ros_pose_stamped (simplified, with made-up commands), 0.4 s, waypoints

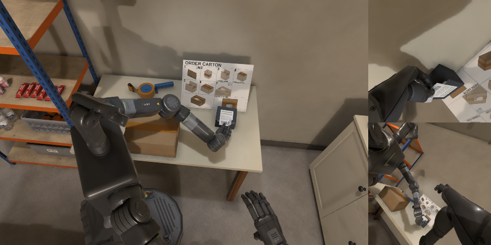R 378 -362 1172, 0 71 -71, 0 71 71, 96, tips 15 -36 106, 21 130 107, 4 130 108, -13 131 104, -31 125 83. L 622 164 875, 77 64 0, 0 0 100, 0, tips 15 -42 124, 21 -53 125, 4 -53 126, -13 -48 122, -28 -50 110. Base. Camera 85 -471 2047, 23 52 -82, 91 -40 0
right_pose: {position: {x: 0.3782, y: -0.3618, z: 1.1722}, orientation: {x: -0.001, y: 0.924, z: 0.382, w: 0.001}}
right_gripper: {position: 0.0960}
right_thumb: {thumb_x: 0.0150, thumb_y: -0.0364, thumb_z: 0.1059}
right_index: {index_x: 0.0213, index_y: 0.1300, index_z: 0.1068}
right_middle: {middle_x: 0.0041, middle_y: 0.1300, middle_z: 0.1084}
right_ring: {ring_x: -0.0126, ring_y: 0.1309, ring_z: 0.1040}
right_little: {little_x: -0.0308, little_y: 0.1252, little_z: 0.0832}
left_pose: {position: {x: 0.6223, y: 0.1639, z: 0.8754}, orientation: {x: 0.300, y: 0.642, z: 0.639, w: 0.299}}
left_gripper: {position: 0.0000}
left_thumb: {thumb_x: 0.0151, thumb_y: -0.0420, thumb_z: 0.1242}
left_index: {index_x: 0.0210, index_y: -0.0529, index_z: 0.1245}
left_middle: {middle_x: 0.0039, middle_y: -0.0530, middle_z: 0.1258}
left_ring: {ring_x: -0.0128, ring_y: -0.0482, ring_z: 0.1217}
left_little: {little_x: -0.0280, little_y: -0.0502, little_z: 0.1096}
base: {forward: 0.0000, left: 0.0000, turn_left: 0.000}

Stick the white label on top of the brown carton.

right_pose: {position: {x: 0.3777, y: -0.3613, z: 1.1729}, orientation: {x: 0.002, y: 0.925, z: 0.379, w: 0.001}}
right_thumb: {thumb_x: 0.0156, thumb_y: -0.0365, thumb_z: 0.1060}
right_index: {index_x: 0.0216, index_y: 0.1302, index_z: 0.1071}
right_middle: {middle_x: 0.0041, middle_y: 0.1303, middle_z: 0.1075}
right_ring: {ring_x: -0.0126, ring_y: 0.1310, ring_z: 0.1039}
right_little: {little_x: -0.0308, little_y: 0.1253, little_z: 0.0830}
left_pose: {position: {x: 0.6160, y: 0.1586, z: 0.9036}, orientation: {x: 0.299, y: 0.642, z: 0.639, w: 0.299}}
left_thumb: {thumb_x: 0.0163, thumb_y: -0.0549, thumb_z: 0.1191}
left_index: {index_x: 0.0207, index_y: -0.0474, index_z: 0.1222}
left_middle: {middle_x: 0.0044, middle_y: -0.0462, middle_z: 0.1227}
left_ring: {ring_x: -0.0128, ring_y: -0.0480, ring_z: 0.1217}
left_little: {little_x: -0.0279, little_y: -0.0501, little_z: 0.1096}
base: {forward: -0.0001, left: 0.0001, turn_left: -0.001}
